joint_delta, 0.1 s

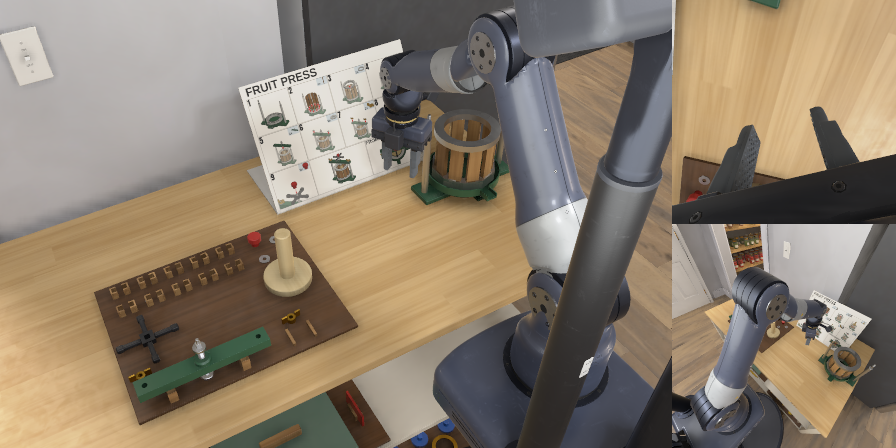R joints 2 41 77 -1 61 -124, 564 -24 185, 1 -2 -100, -85 -53 0, 48. Torso joints 546. Base. Camera -342 578 1041, 66 -32 -68, -48 -88 -4

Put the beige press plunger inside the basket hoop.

R434500503505498503500 B500500500
